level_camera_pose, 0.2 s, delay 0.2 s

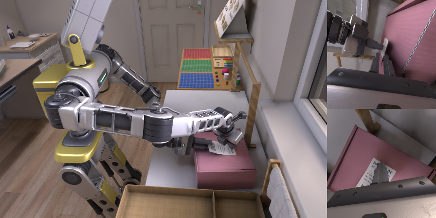R 245 691 747, 32 91 27, 65 0 -76, 0. L 148 680 748, 98 17 -5, -17 98 0, 13. Base. Camera 810, -3 55 83, 100 6 0
R561673437532591527565500424000 L537670437598517495483598500013 B500500500

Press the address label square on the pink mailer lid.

R561673437532591527565500424001 L533669437598518496482598500013
